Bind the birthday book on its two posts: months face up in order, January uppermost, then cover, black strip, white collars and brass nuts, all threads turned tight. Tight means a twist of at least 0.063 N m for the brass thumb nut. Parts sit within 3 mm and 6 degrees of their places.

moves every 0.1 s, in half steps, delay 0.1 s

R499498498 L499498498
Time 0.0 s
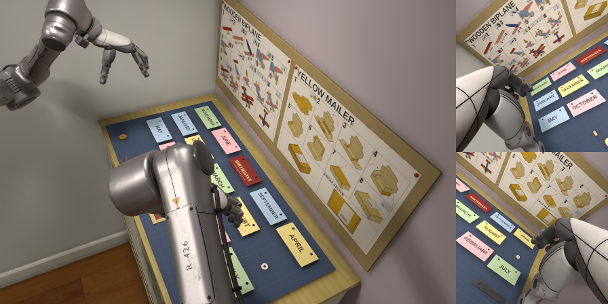C545 R497649346500600500586500552104t509490633i525612635m507613635r489613631e502617251 L434645466500600500414500448104t509510633i525388635m506387635r489387631e353659463

R499494498 L499494498
R497484499e501488502 L499482498e502484499
R496468497e501472502 L496468497e502470499
R496456497e501460502 L496454497e503458501
R498446496e501454502 L496446497e508452503
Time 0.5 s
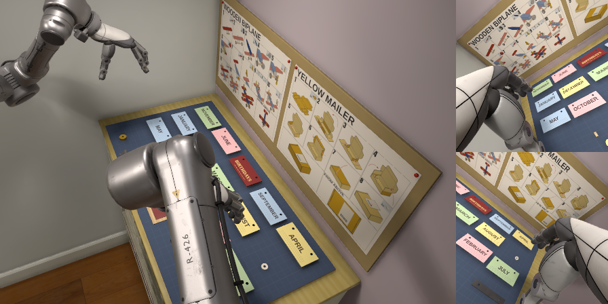C545 R497643346500600500586500552104t509490633i525612635m507613635r489613631e502611252 L434640466500600500414500448104t509510633i525388635m506387635r489387631e354654463

R499446498e501454502 L499444498e508450503
R499454498e501458502 L499454498e503456501
R499460498e501462502 L499460498e502460499
R499458498e501462502 L499460498e502460499
R496460497e501462502 L496460497e502460499
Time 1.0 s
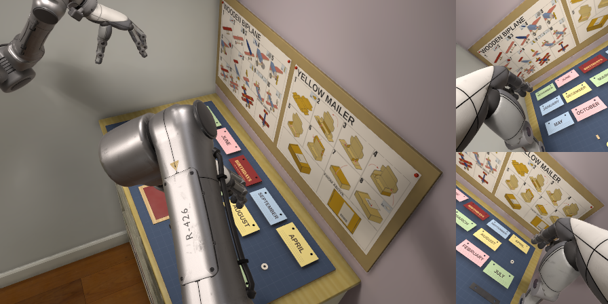C545 R497631346500600500586500552104t509490633i525612635m507613635r489613631e502599252 L435627466500600500414500448104t509510633i525388635m506387635r489387631e354641463

R496460497e501462502 L496458497e502460499
R499456498e501460502 L498456496e502458499
R499456498e501460502 L499456498e502456499
R499462498e500462500 L499462498e499462498
R496474497e500472500 L497474499e498472496
